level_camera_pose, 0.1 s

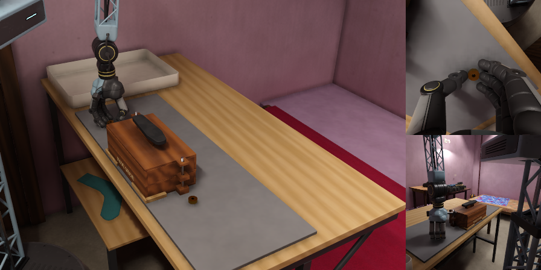R -331 856 1557, -1 100 0, -94 -1 34, 23, tips 0 -24 175, 30 18 177, 0 23 178, -30 19 177. Camera 891, 1 51 86, 100 -2 0
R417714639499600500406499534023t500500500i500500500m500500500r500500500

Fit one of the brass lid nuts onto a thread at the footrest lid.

R417710639499600500405499532008t500506499i500498500m500495499r500498500
